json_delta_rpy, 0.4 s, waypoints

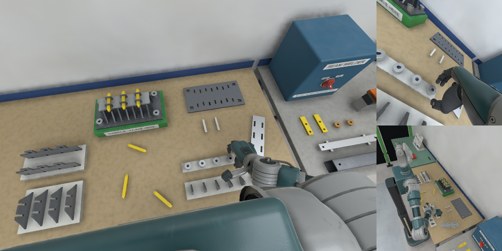R 267 -226 59, 0 -1 -100, 100 1 0, 41, tips 15 19 124, 23 75 126, 6 76 125, -10 40 66, -21 39 59. Base. Head -10 64. Camera 112 -16 742, 43 -7 -90, -17 -98 0

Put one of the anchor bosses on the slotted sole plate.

{"arm": {"position": {"x": 5.0, "y": 3.4, "z": -10.1}, "rotation": {"roll": 0.1, "pitch": 0.0, "yaw": -0.5}, "thumb": {"thumb_x": 0.0, "thumb_y": 1.0, "thumb_z": 0.0}, "index": {"index_x": 0.1, "index_y": -0.2, "index_z": -0.1}, "middle": {"middle_x": 0.0, "middle_y": -0.7, "middle_z": -0.1}, "ring": {"ring_x": -0.1, "ring_y": -0.3, "ring_z": 0.0}, "little": {"little_x": 0.6, "little_y": 0.0, "little_z": 0.1}}, "head": {"pan": 0.0, "tilt": -0.1}}
